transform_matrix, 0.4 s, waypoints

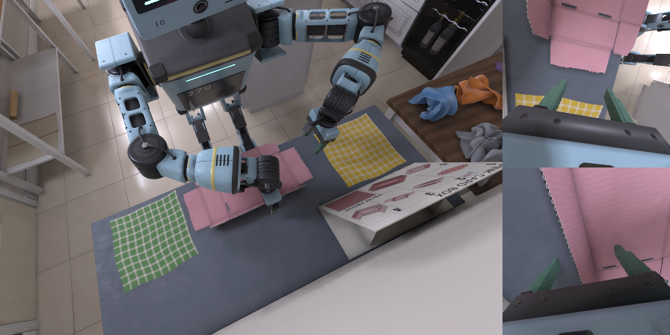R 555 20 54, 0 0 -100, -100 -1 0, 100. L 448 248 107, -6 -19 -98, -100 3 6, 70. Base. Camera 798 -92 819, -44 13 -89, 39 92 -6
right matrix: 0.009 -1.000 -0.003 0.555 -1.000 -0.009 0.001 0.020 -0.001 0.003 -1.000 0.054; gripper: 0.100
left matrix: -0.022 -0.998 -0.062 0.448 -0.981 0.034 -0.192 0.248 0.194 0.057 -0.979 0.107; gripper: 0.070
base: 0.000 0.000 0.000

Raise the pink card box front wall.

right matrix: 0.113 -0.994 0.004 0.563 -0.994 -0.113 0.006 0.015 -0.006 -0.005 -1.000 0.091; gripper: 0.094
left matrix: -0.022 -0.998 -0.062 0.448 -0.981 0.034 -0.192 0.247 0.194 0.056 -0.979 0.108
